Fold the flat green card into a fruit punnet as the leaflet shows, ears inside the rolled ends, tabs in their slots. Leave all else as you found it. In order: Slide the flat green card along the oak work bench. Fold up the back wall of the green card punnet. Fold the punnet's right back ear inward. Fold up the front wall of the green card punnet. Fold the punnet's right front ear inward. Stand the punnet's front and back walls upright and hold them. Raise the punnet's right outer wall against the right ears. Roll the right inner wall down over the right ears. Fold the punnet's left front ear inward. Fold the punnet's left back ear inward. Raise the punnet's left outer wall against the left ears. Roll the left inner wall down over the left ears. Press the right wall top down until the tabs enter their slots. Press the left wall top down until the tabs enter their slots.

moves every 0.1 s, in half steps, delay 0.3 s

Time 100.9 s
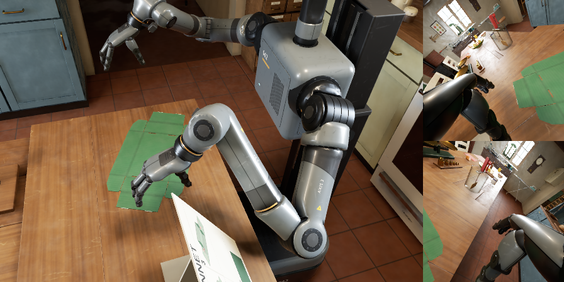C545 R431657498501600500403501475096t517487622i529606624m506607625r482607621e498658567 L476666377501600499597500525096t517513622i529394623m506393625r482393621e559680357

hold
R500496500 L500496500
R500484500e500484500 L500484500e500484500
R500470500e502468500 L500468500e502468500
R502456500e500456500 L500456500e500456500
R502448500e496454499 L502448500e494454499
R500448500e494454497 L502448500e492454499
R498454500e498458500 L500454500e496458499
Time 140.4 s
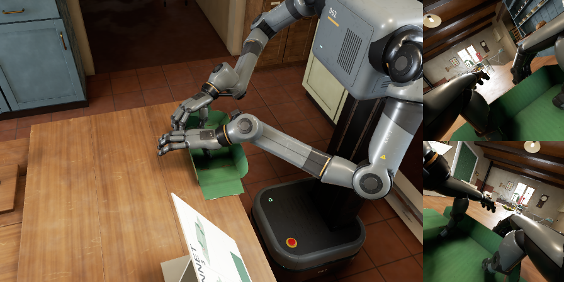C545 R488694456484589457420462453049t517514624i527580625m506580624r484580621e554654569 L486692431456590506590543513096t516535608i532371606m506369608r480370604e608669392

L544452512500510502500t501502498
Rt499498501 L554460516500508500500
L558474515501504496500
L559488513502498492500
Ri500500501 L557498511500492490500
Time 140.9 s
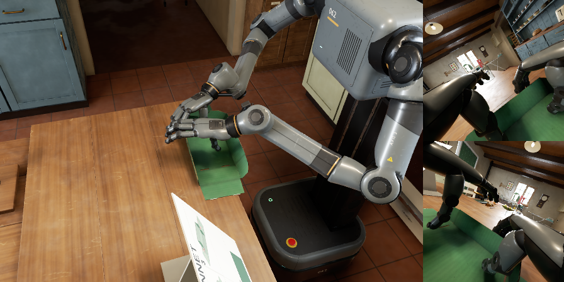C545 R488694456484589457420463453049t517514623i527579624m506580624r484580621e554654569 L494681434454588509589545507096t517536607i532371606m506369608r480370604e613667386

R498514500t500497500 L554502508500490490500
Ri500500501 L544514506502492490500e528502504
L534528503502494490500
L520536500501494488500
L506538499501492488500
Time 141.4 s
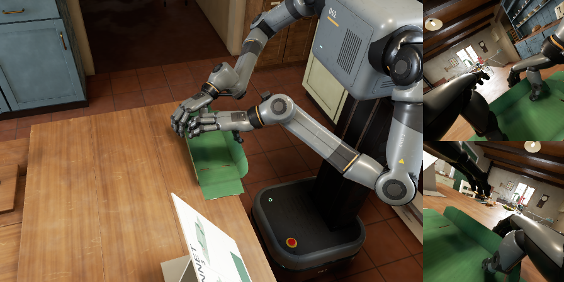C545 R488694456484589457420463453049t517514624i527580625m506580624r484580621e554654569 L509680437460591507591539513096t517537607i532371606m506369608r480370604e622668387

L495534495501492488500
L487528493499492487500
Ri500500499 L480518489499492487500
L472514486501492486500
Rt500496500 L469514485503492484500
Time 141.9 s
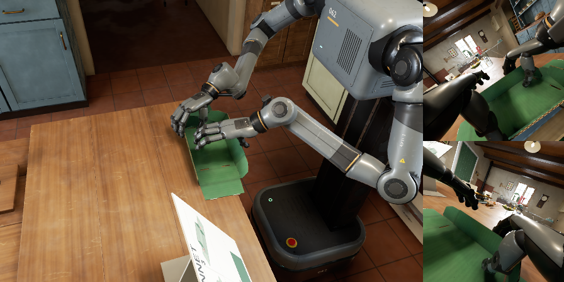C545 R488694456484589457420462453050t517514624i527580625m506580624r484580621e554654569 L512689436470595506594529519096t517537606i532371606m506369608r480370604e622669390

Ri500499500 L470516487504494482500
Rt500495500 L478520489502496480500t499500500
L487522495500498480500
L491520496500500482500t498500500
L495518497501500486500t499499500r500501501
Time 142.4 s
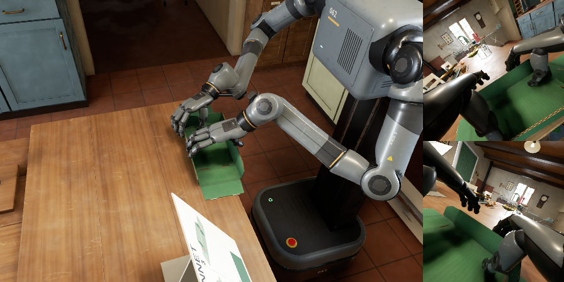C545 R488694456484589457420462453049t517514624i527580624m506580624r484580621e554654569 L507690434487599508596511525096t518537606i532371606m506369608r480370604e611670392

Rt500495500 L497512497500500492500t499497502i500501501m500501500
L498508498t499494504i500503502m500502501r500504504
L500504498500500500500t499490507i500506504m500504502
Rt499495500 L503502497t499485510i500508505m500505503r500504504
L501502496500500500500t499489507i500505503m500503501
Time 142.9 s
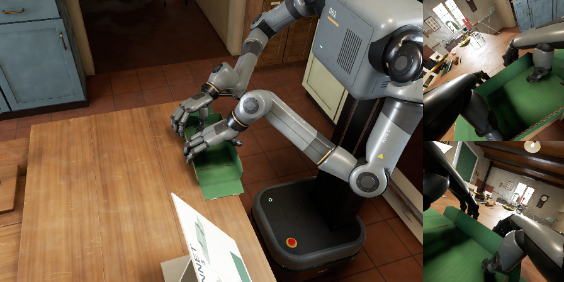C545 R488694456484589457420462453050t517514623i527580624m506580624r484580621e554654569 L507692434499600509597498525096t517537606i532371607m506370608r480371605e606669393

L500502498t500495503i500504503m500503502r501505504
L500502498t499500499i500501501m500501502
L500502498t499501499
Rt499495501 L500502498500500500500i500501501r500503502
Lm500501501r500501501
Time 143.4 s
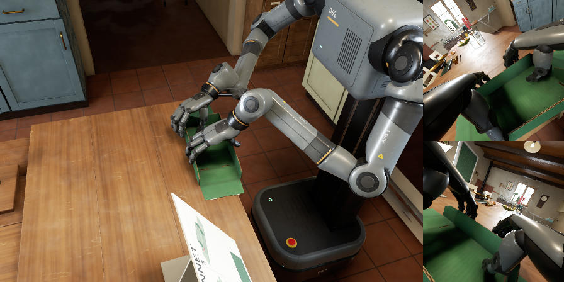C545 R488694456484589457420462453050t517514623i527580624m506580624r484580621e554654569 L508691434500600509597497526096t517529612i531377611m506375611r480377611e606669393

Lt499499501i501501501r500502501
Lt500498501i501502501m500502501
Lt500497502i501502502r500503501
Li501503502
Rt499494500 Li501503502m500501501
Lt499498501i501503502m500501501
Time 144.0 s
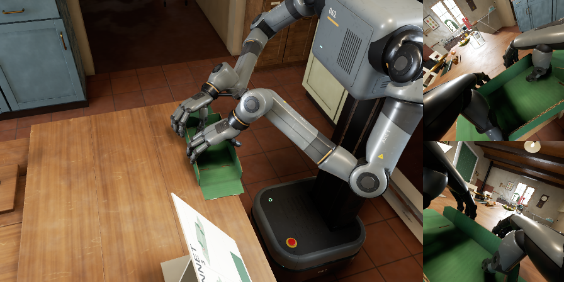C545 R488694456484589457420462453050t517514624i527580624m506580624r484580621e554654569 L508691433500600509597497525096t517529612i531377612m506377613r480378612e606669393

Lt499498501i501503502m500501501
Li501503502m500501501r500503502
R498512500 Li501503502r500503502
R498502500 Lt499498502i501503502m500501501r500504502
R496486499 Lt499497502i501503501m500502500r500505502
R498464500 Lt499497503i501503502m500502501r500505502
R502448500t500501500 Li501503502r499504502
R504446501t501504500e480470514 Li501502501r499503502
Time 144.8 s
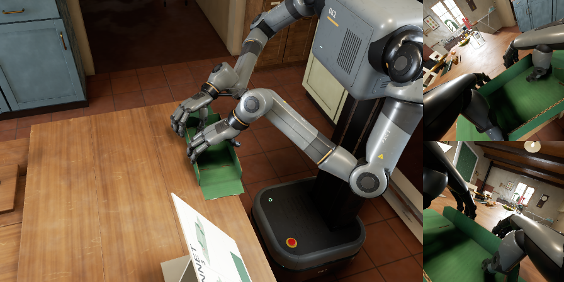C545 R487694456484589457420463453052t516511624i527580624m506580624r484580621e553654569 L507691433500600509597497525096t516528613i531378613m506378615r481380612e606669393

R505448503500502500500t501502500m500501500r500501500e482470515 Lt499496503i501503501m500502501r499503502
R509460525500508500500t501505500i500498500m500499500 L498504500t499495503i501503501m500503501r499504502
R513472550501514504500t500500499i500503500m500503500r500502500 L497504497500498500500i502503502r499505503
R518484576501522506500t500499500r500502500 L497502497500496500500t499494503i502503502m500503501r499505503
R523492591498526508500r500502500 L494502499500494500500i502503501r499505503
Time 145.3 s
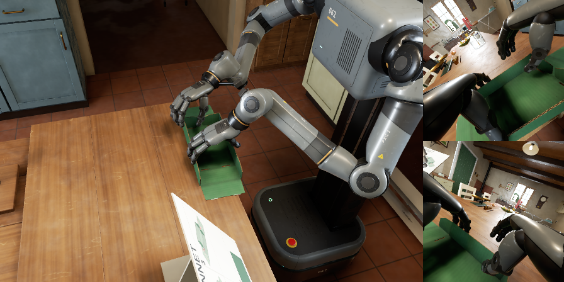C545 R488681457483589457419462455052t517511624i527580624m506580624r484581621e551647573 L507691433500600509597497526096t516527615i531380614m506380615r481381613e606669393

R523506597496526509500t500498500i500503500m500502500r500502500e595498552 L490502498500494500500t499493504i502504502m500504502r499507503
R522518595494526509500t500498500m500502500r500502500e605502542 L490502498500494500500t499493504i502504502r499507503
R519530588492524510500i500502500m500502500r500502500e615512526 L493502496t499491504i502503502m500504502r499507503
R519538580491522512500 L497504497t499490505i502503502r499506503
R518546566489522512500 Li502504502m500505502r499507503
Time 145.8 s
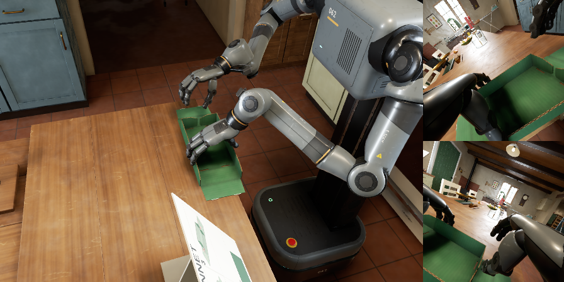C545 R493678479468586460414456473056t517510624i527583624m506583624r484583621e573647586 L506691433499600509596498529096t516527615i531381615m506382616r481383615e605669394

R515548551489520512500 L500506498500498498500t499489505i502504502r498507503
R510544537492516510500 Li502504502m500506502r498508503
R508538526494512507500 Li503504502r498508503
R505524513495508503500 Li503503501r498508503
Li503503501r498507503
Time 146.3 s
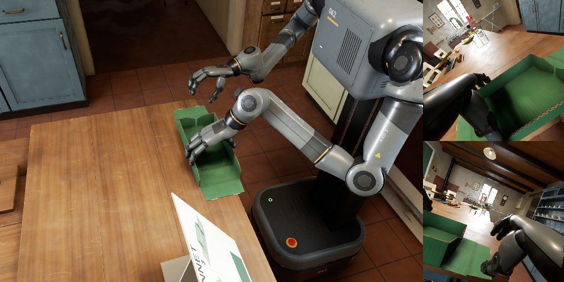C545 R497687497452578461416446494059t517509624i527584624m506585624r484585621e603655581 L505691432499600509595498531096t516526616i530382615m506382617r481383615e604669395

L500508500i503503501r498507503
Li503502501r498507503
Li503502501m499506502r498507503
Li503502501m499506502r498507503
Li503503501m499506502r498508503
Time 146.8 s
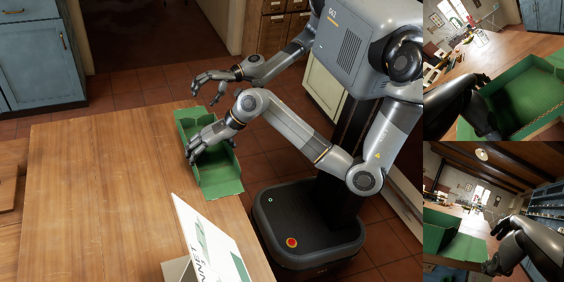C545 R498691500448576461418443499059t517509624i527584624m506585624r484585621e609658576 L505691432499600509595498531096t516526616i530382615m506383617r481383615e604669395

R500500500 Li503503501m499506502r498508503
Li503503501m499506502r498508503
Li503502501m499506502r498507503
Lt500489504i503502501m499506502r498507503
Li503502501m499506502r498507503
R498510500e498502498 Li503503501m499506502r497508503
R498526498e505510487 Lt500489505i503504502m499507503r497508503
R497538497e510518474 Lt500489505i503504503m499508503r497508503e499496494
R493542496e511520468 Li503504503m499507503r497507503
R485534493e496520472 Li503504502m499507502r497507503
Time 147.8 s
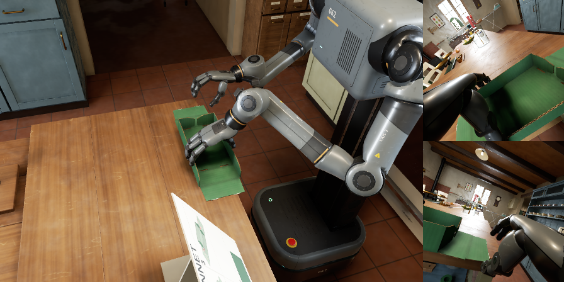C545 R498694500448576461417444499059t517509624i527584624m506585624r484585621e609659575 L505691432499600508595499531096t517525616i530382615m506383618r481384615e604670395

R470520489e475518484 Li503504502m499507502r497507503
R465504490e464514496 Li503504502m499507502r497507503
R473498492 Li503504502r497507503
R485490495 Lt499489505i503504502m499506502r497507503
R492478498 Li503504502m499506502r497507503
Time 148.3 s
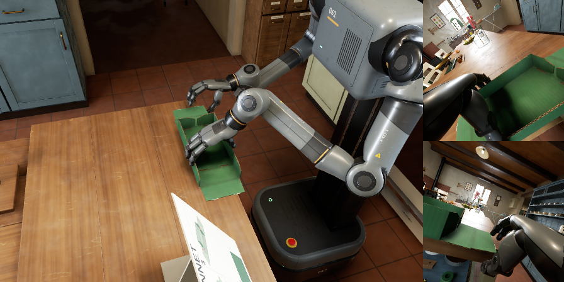C545 R493700498448576461418443499059t517509624i527584624m506585624r484585621e606664569 L505691432499600508595499531096t517525616i530382616m506384618r481384616e604669394

R498468500 Li503504502m499506502r497507503
R500462498 Lt499488505i503504502m499507502r497507503
R501460496 Li503504502m499507502r497508503
R501460494 Lt499487505i503504502m499507502r497508503
R502458490e479484522 Li503505502m499507502r497507503
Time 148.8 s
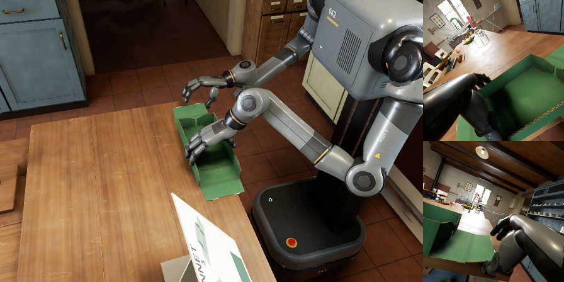C545 R491694497448576461417444499060t517508624i527584624m506585624r484585621e602662573 L505691432499600508595499531096t517526616i530382616m506383618r481384616e604669394

R502458484e473486519 L500506500i503505502m499506502r497505502
R500460480e470490514 Lt500489504i503505502r497505502
R501466476500500498500 Lt500490504i503504502m499505501r497505502
R500468473503500495500 Lt500491504i503504502m499504501r497505502
R501470469505500489500 Lt500493503i503504502r498504502
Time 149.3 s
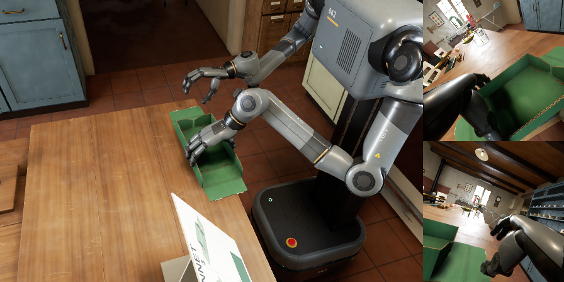C545 R491683494448576461417444499060t517508624i527584624m506585624r484585621e596658579 L505691432500600509595497531096t517525616i530382615m506384619r481386617e604669394

R499476467506500483500 Li502504502m500503501r498504502
R500482465507500479500 Lt499494503i502504502r498504502
R498488463507500477500 Li502504502r498505502
R498490465508500475500 Li502504502r498505502
R496494470510500474500e433498481 Li502504502r498505502
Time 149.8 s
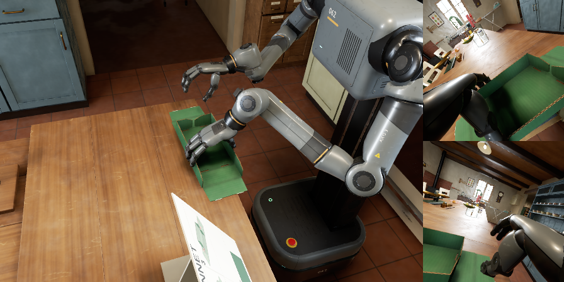C545 R491676486458583464411454497060t517508624i527584624m506585624r484585621e582658579 L505691432500600509595497531096t517525616i531381615m506383619r481385617e604669394

R497498479512498474500 Lt499491504i503504502r498504502
R497504487514496474500t500503500i500498500m500499500r500498500 Li503504502m500504501r498505502
R496510489516494473500t500507500i500496500m500498500 Lt500490504i503505502r497505502
R496512491518492473500t500501500i500499500m500499500r500497500 Li503505502r497505502
R495510493518488475500t500507500i500496500m500498500 Li503504502r497505502
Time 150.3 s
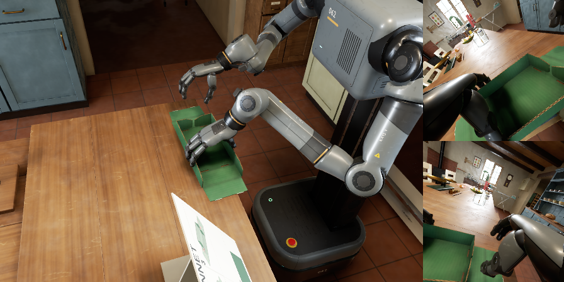C545 R492676479479594472403476493059t517509624i527584624m506585624r484585621e565657573 L505691432500600509595497531096t517526616i530382615m506384619r481385617e604669394

R495506495517484477500t500501500i500498500m500498500r500498500 Lt499492504i503504502r497505502
R495504497515482479500t500502500m500499500 Li503504502r497505502
R496502499513478478500t500506499i500496500m500497500r500498500 Lt499493503i503504502r497505502
R498500500513474480500t500500499i500499500m500499500 Lt499491504i503504502r497505502
R500498502510470482500t500504500i500497500m500498500 Lt499489504i503505502m500505501r497505502
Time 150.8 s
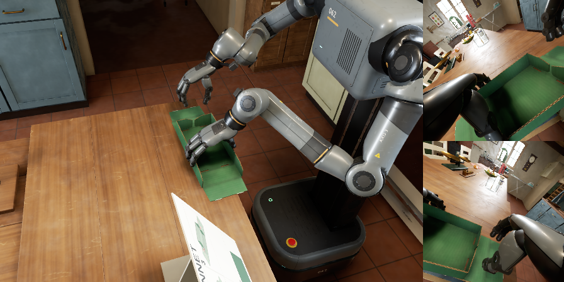C545 R491679478503599487402501479050t517515624i527580624m506582624r484581621e553654569 L505691432500600509595497531096t517526616i530382615m506384619r481385617e604669394

R500500502508468481500t500497500i500501500m500498500r500499500 Li503505502r497505502
R499500504506468481500t500498501r500499500 Li503505502r497505502
R499500504504466482500i500501500 Lt499492503i503504502r497505502
R499502504502466482500t500499500m500499500r500499500 Li503504502m500504501r497505502
R499502504502466482500i500499500 Lt499494503i503504502r497505502
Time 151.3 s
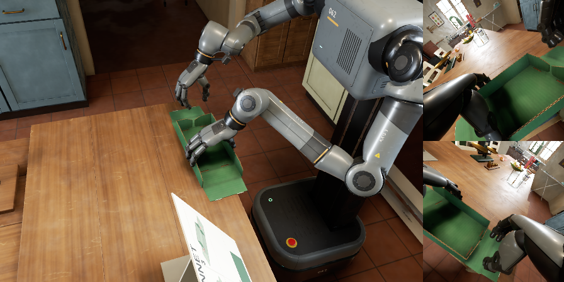C545 R492679479521598499412519456045t517517623i526578624m506580625r484580621e547649568 L505691432500600509595497531096t517524616i530382615m506384619r481385617e604669394

R499500504500468482500t500501500m500499500r500499500 Li503504502m500503501r497505502
R501500504498468481500 Li502504503r497505502
R502500502498470483500 Li503504502r497505502
R500502502499476485500 Lt500491504i503505502m500504501r497505502
R500502500498484489500 Lt500492504i503505502r497504502
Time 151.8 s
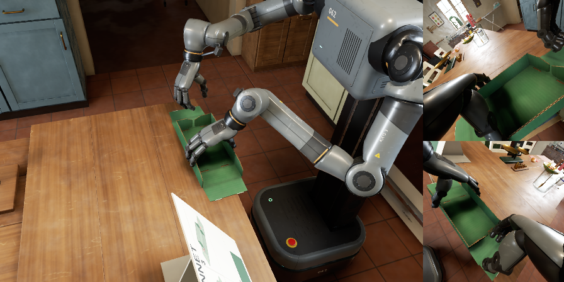C545 R493679481538592510437534430046t517516624i526578624m506578625r485579621e540644566 L505691432500600509595497531096t517526616i530381615m506384619r481385617e604669394

R501500494 Li503504502r497505502
R505500485 Lt499491504i503504502r497504502
R510500474 Lt499489504i504505502m500504501r497504501
R509498467 Lt499489505i504505503m500505502r496504501
R509498469 Li504505502r496505501
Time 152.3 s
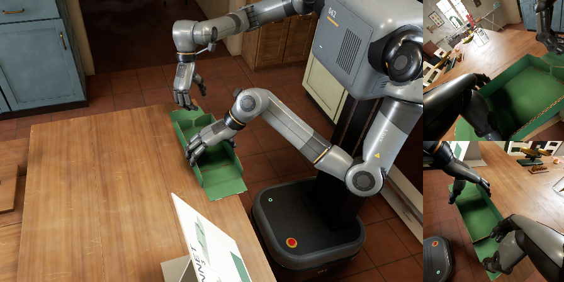C545 R494679480543589514449537422045t517516624i526578624m506578625r485578621e537643563 L505691432500600509595497531096t517526616i530382616m506384619r481385617e604669394

R509500469 Li504505502r496505502
R508500471 Lt500490504i503505502m500504501r496504501
R508500475 Li504504502r496503501
R506502483 Lt500488505i504505502m500505501r496504501
R504502491 Li504505502r496503501
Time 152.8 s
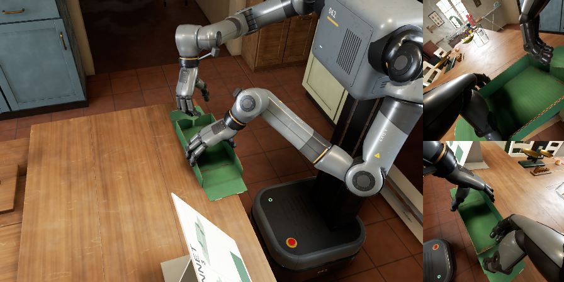C545 R496679472543589514449537423045t517516624i526578624m506578625r485578621e535644558 L505691432500600509595497531096t517526616i530382616m506384619r481386617e604669394

Lt499491504i504505502m500505501r496503501
Li503504502m500504501r496503501
Li503504502r496503501
Li503504502r496503501
R498500502500502502500i500499500m500499500r500499500 Li503504502r496503501
R495500505497508505500 Li503504502r496503501
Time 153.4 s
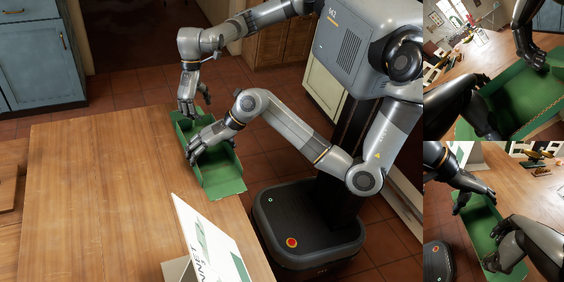C545 R497679469543589514449537423045t517516624i526578624m506578625r485578621e535645556 L505691432500600509595497531096t517526616i530382615m506384619r481385616e604669394

R490500510493514511500t500502500r500498500 Li503504502r496503501
R484502515490522516500t500507499i500497500m500498500r500499500 Li503505502r496503501
R484502519487528520500t500502500i500499500m500499500r500499500 Li503505502r496503501
R484502519485528519500t500505500i500497500m500498500r500499500 Li503504502r496503501
R484504517484528517500t500499500i500499500r500498500 Li503504502r496503501
R484506517484530515500t500499500 Li504504502r496503501
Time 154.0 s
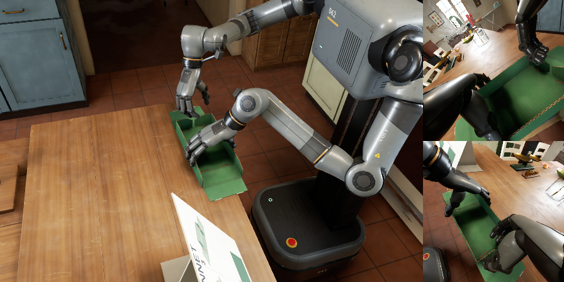C545 R495679471537593506438529427042t517518624i526577624m506577624r485577621e538646561 L505691432500600509595497531096t517526616i530382615m506384619r481385616e604669394

R484506517482530515500t500499500m500499500r500498500 Li503505502r496503501
R484508517483530513500 Li503505502r496503501
R486510515484530509500t500501500i500499500r500498500 Lt500491504i503504502r496502501
R487510511485528503500t501506499i500497500m500499500 Lt500492504i503504502r496502501
R492516507488524499500t500501500i500500501m500499500r500498500 L502504498500498500500t500496502i502502501m500502500r498501501
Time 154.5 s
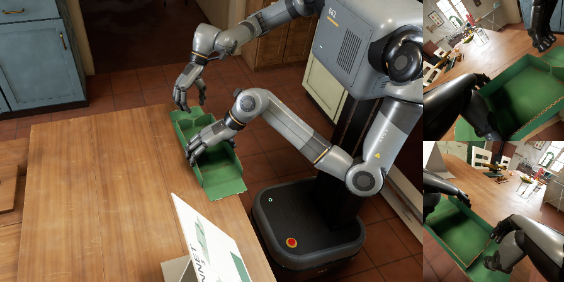C545 R490680475519596482416506446038t517519624i526574624m506575624r485575621e553652570 L505691432500600509595497531096t517526616i530382615m506384619r481385616e604669394

R495526503493522494500t500505500i500498500m500498500 L502506498500494500500t500499500i500501500m500501500r500501500
R500536502496520491500t500499500r500498500 L504506499500492502500t500501499i500499499m500499499r500499499
R500542500498518491500t500502500i500497499r500499500 L504506499500492502500t500503499i500499499m500499499r500499499
R500538500497514493500t500499500i500499500m500499500 L504506499500494500500t500502499
R500526498 L502506498500496500500t500502499
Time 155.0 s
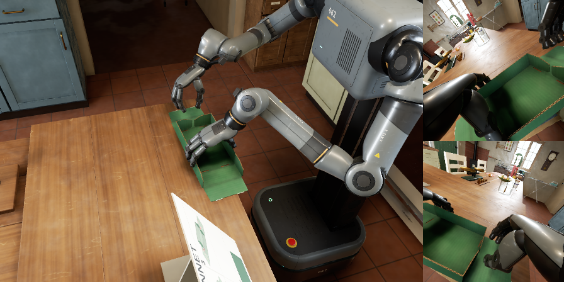C545 R487685477513594468405502468033t517523623i526573625m506573624r485572621e561658569 L505691432500600509594497534096t517525616i531381614m506383618r481384616e604669395

R504516493 L502504498t500503496i500497497m500497497r500497498
R506508483500502500500 Lr500497497
R509504477t500499500 Lt500503498i500498499m500498499r500499498
R510502475 Lt499502498i500500501m500500501
R506502483 L498502500i500502502m500502502r500500501
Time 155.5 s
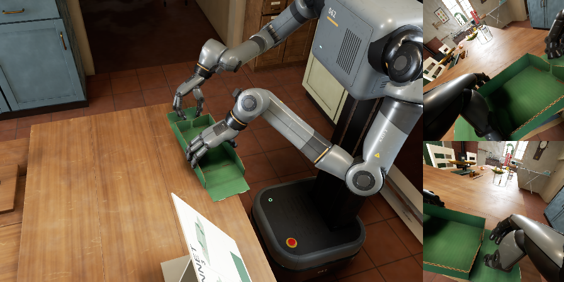C545 R488692476514593465403506476032t517523623i526571625m506572624r485571621e563661566 L506692432499600509593497537096t517528615i531378612m506380616r481381614e605670395

R502502492 L500498500t500493504i500500499m500501500r500500501
Lm500500499
R500500498 L500498500t500493505i501500500m500501500r500502501
L500498500t500496503i500501501m500502501
Lt500498502
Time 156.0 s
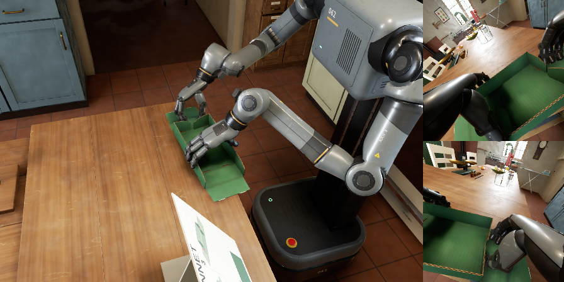C545 R489693472514593465403506476033t517522623i526571625m506572624r485571621e563663564 L506691432499600509593497537096t517530613i531377611m506379616r481380613e605670395

R500498502
R499498506 Lt499498501i500501501m500503501
R495496513t500499500i500501500m500501500r500501500e497490514 Li500502501
R490492525 Lt499497501m500504501r500502501
R490490528t500498500i500502500r500502500 Lt500496502i500503501
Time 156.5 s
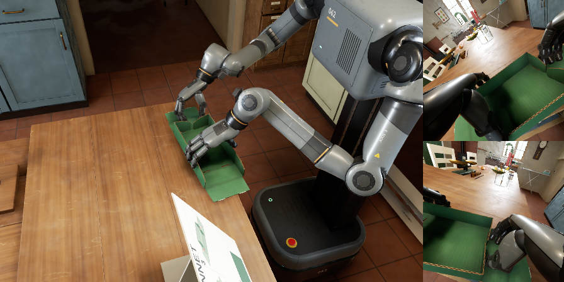C545 R489693472514593465403506476033t517522623i526571625m506572624r485571621e563663564 L506691432499600509593497537096t517527616i531377612m506380616r481381613e605670395

R490492525m500501500 Lt500494503i500502502m500504502
R494494517 Lt500494503i500503502r500502501
Lt500493503i500503502m500504502
Lt500492504i500504503m500505502
R500500500 Lt500491504i500505503m500506502r500502501
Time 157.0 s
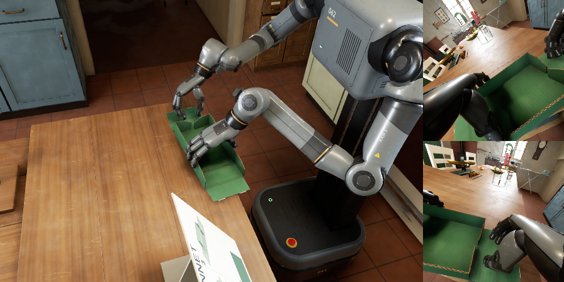C545 R487691478514593465403506476036t517521623i526573625m506573624r485573621e563660568 L506691432499600509593498537096t516526616i531379613m506381617r481382614e605670395

Lt500490504
Li500506503m500506502r500502501
Rt500499500i500501500m500501500r500501500 Lt500488505i500506503m500506502r500502501
R505498507501502504500 Lt500486505i500507503m500507502r500503501
R509494514502504511500t500497500i500503500m500503500r500503500 Lt500486506i500508504m500508503r499503501
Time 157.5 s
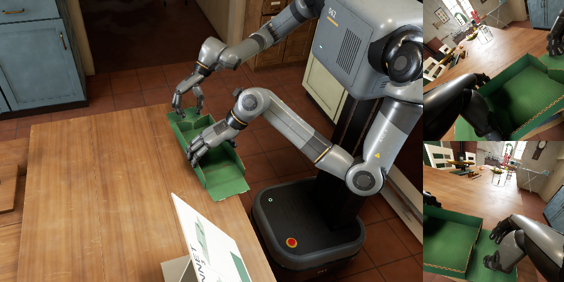C545 R487691478514593465403506476036t517520623i526573625m506573624r485573621e563660568 L506691432499600509593497537096t517525616i531381614m506382618r481383615e605670395

R517492526502508519500 L500498500t500485506i500508504r499503501
R523490534500510527500t500497500m500503500 L500498500500502500500
R528490539499512531500t500496500i500503500m500503500r500503500 L500498502500506500500t500486506i500507503r499502501
R528490539499514531500t500497500 L500500502500508500500t500487505i500506503r499502501
R527494537497514530500t500496500i500504500m500504500r500504500 L498500502500508500500t500488505i500506503r499502501
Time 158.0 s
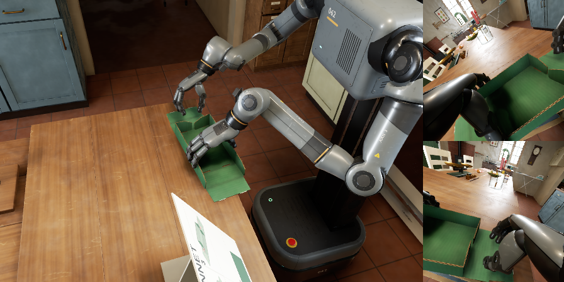C545 R489689482503594466402496480041t517518623i526576625m506576624r485576621e572660572 L506691432499600509593497537096t517525616i530382615m506383619r481384615e605670395

R525498536497514530500t500498500i500502500m500502500r500502500 L498500502500510500500i500506502r499502501
R524502532498512528500t500496500i500504500m500504500r500504500 L498500500500510500500t500489505i500506503r499502501
R522508530496512528500t500498500i500502500m500502500r500502500 L498500500500510500500i501505502m500506501r499502501
R520514529496512528500t500496500i500504500m500503500r500504500 Li501505502r499502501
R519518527494512527500t500498500i500502500r500502500 L500500502500504500500i501505502r499502501
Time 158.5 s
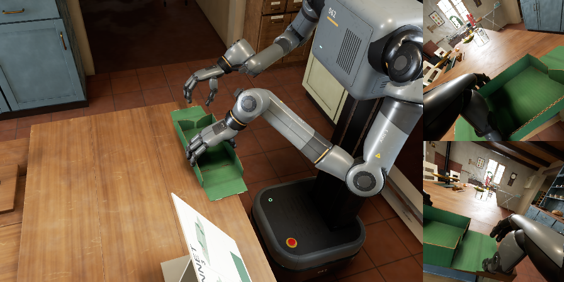C545 R495687492473590466405469492050t517514623i527580625m506580625r484580621e597663573 L506691432500600509595497530096t517525616i530382615m506383619r481384615e605669393

R518520522495510523500t500497500i500503500m500503500r500503500e597510423 L500502502t501487506i501506503m500507502r499503501
R515520518496508520500m500502500e579506419 L500504500t501485506i501507503r499503502
R508514510497506512500e550504439 L500506500t501484506i501508503m500508502r499503502
R503508505e524502464 L500508500i501508503r499503502
Re509500486 Lt500485506i501507503r499505502
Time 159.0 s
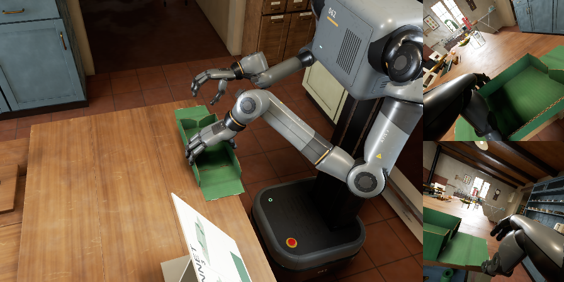C545 R499690499449579466415447503058t516510623i527584625m506584624r484584621e622665557 L505691433500600509597497525096t517526616i530382615m506384619r481384615e604669393

R500502500e503500497 Lt500487505i501507503r499506502
Lt500488505i501506503m500507502r499505502
Li501506503r498504502
R498504500 Lt500489505i501506503r498504502
R497518497e501504488 Li501506503m500506502r498504502
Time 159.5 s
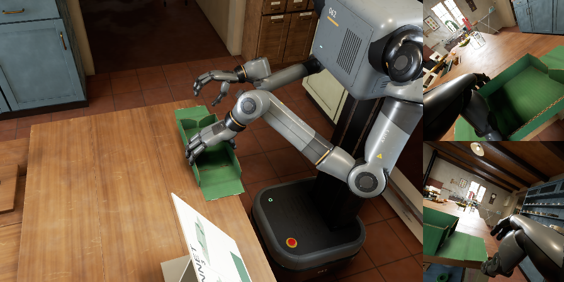C545 R500691500446577466417444505060t516509623i527585625m506585624r484585621e625665552 L505692433500600509597498525096t517525616i530382615m506384619r481385616e605669393

R497534493e503506476 Lt500489505i501505503r498505502
R496542489500500502500e503508466 Li501505503r498504502
R492542488e498510463 Li501506502r498504502
R481528484e475514490 Li501506502r498504502
R469512483e454516523 Li502505502r498505502
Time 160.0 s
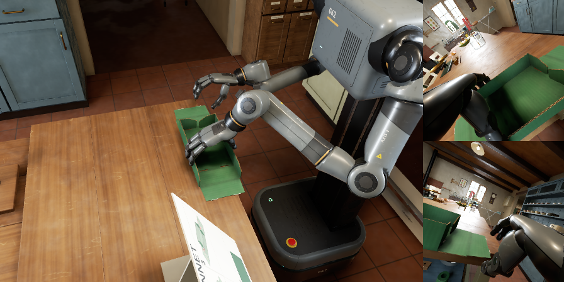C545 R499696499446577466417444505060t516509623i527585625m506585624r484585621e626666547 L505691433500600509597498525096t517526616i530382615m506384619r481385616e605669393

R468502487e453514528 Lt500487505i502505502r498505502
R475500492e467508517 Li502506503r498505502
R487494495e481504512 Li502506503m500507502r498505502
R497490497e492500510 Li502506503r498505502
R500482500e497498514 Li502506503r498505502
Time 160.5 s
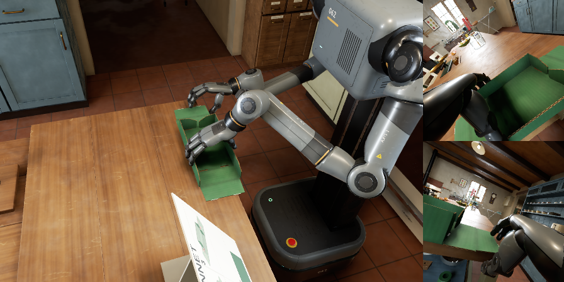C545 R494701495445576466418443505060t516509623i527585625m506585624r484585621e619669548 L505691433500600509597498525096t517526616i530382615m506384619r481385616e605669393

R500472502e494496519 Lt499491504i502505503m500506502r498505502
R500466500 Li502505502m500506501r498505502
R499462496 Lt499492503i502505502r498505502
R499460494 Lt499492503i502505502m500505501r498505502
R502460492500496500500 Li502505502m500506501r498505502
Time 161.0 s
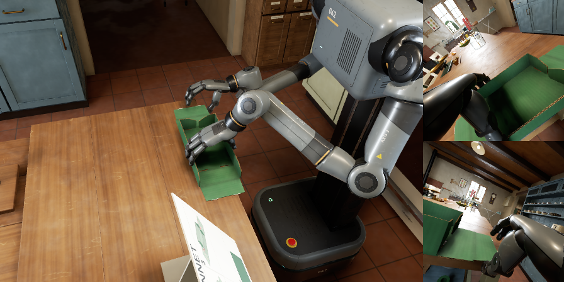C545 R493696495445576466418444505060t516509623i527585625m506585624r484585621e615669554 L505691433500600509597498525096t517525616i531381615m506383619r481384616e605669393

R502462490500494500500t501501500 Lt498492504i502505503m500506502r498505502
R503470488498492500500 Lt498493503i502505503r498505502
R502482492t501501501 Li502505503r498505502
R501494496500498500500 Lt498490504i502506502r498504502
Li502506503r497504502
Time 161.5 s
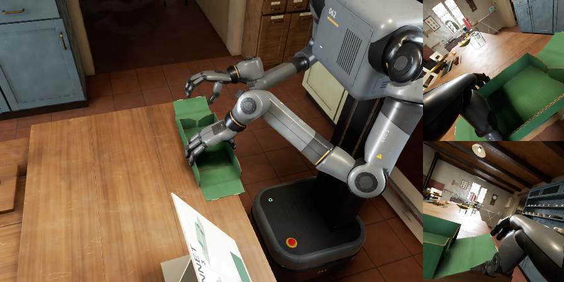C545 R493686493446576464417444503060t516508623i527585625m506585624r484585621e610667562 L505691433500600509597498526096t518525616i531381615m506383619r481384616e605669393

R498500500 Li503506503r497505502
R498498500t501502500 Li503505503r498506502
R499490496500498500500 Li503506502r498505502
R498480491500494498500 Lt497492503i503506502r497505502
R497474485501494494500 Li503505502r497504502
